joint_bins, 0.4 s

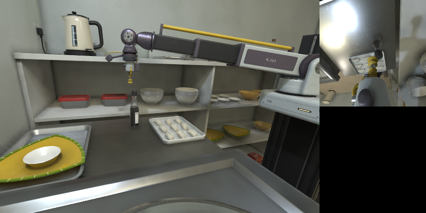R joints 17 96 170 162 0 -96 -17, 823 -234 227, 0 0 -100, 0 -100 0, 40. Torso joints 571. Camera 931 491 330, -32 -90 -28, -94 33 4

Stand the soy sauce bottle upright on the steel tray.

132 128 123 123 128 128 124 255 128
